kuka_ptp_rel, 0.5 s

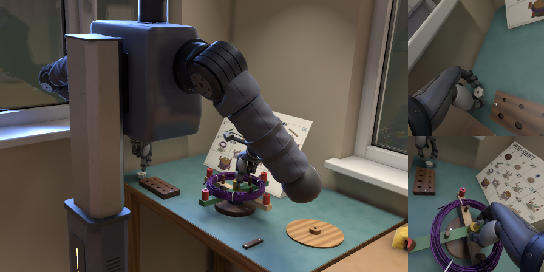R joints 31 27 -62 105 44 -57 13, 410 29 95, -16 14 -98, 62 79 1, 12, tips 14 28 124, 15 65 125, 7 45 63, -10 43 56, -22 42 51. L joints -38 66 -12 126 -1 -69 104, 297 415 59, 0 0 -100, -70 -72 0, 36, tips 14 -21 125, 23 -73 126, 7 -72 126, -10 -40 66, -21 -39 60. Torso joints 778. Base. Camera -588 -953 658, 63 73 -28, 76 -64 4

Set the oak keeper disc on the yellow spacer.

R: GRIP(29.5)
R: SET_thumb({thumb_x 0.7, thumb_y -11.2, thumb_z 0.2})
R: SET_index({index_x 0.0, index_y 12.1, index_z 0.2})
R: SET_middle({middle_x 0.0, middle_y -2.0, middle_z 7.8})
R: SET_ring({ring_x 0.1, ring_y -1.5, ring_z 4.5})
R: SET_little({little_x 0.6, little_y -2.2, little_z 5.3})
L: GRIP(36.8)
